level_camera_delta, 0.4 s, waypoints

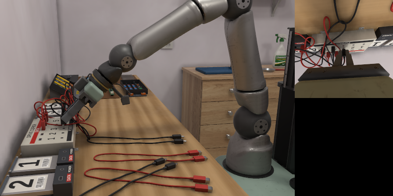R -221 261 801, -69 71 -14, 20 0 -98, 11. Camera 335, 0 25 97, 100 0 0

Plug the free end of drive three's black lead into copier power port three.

R500520500500500499489
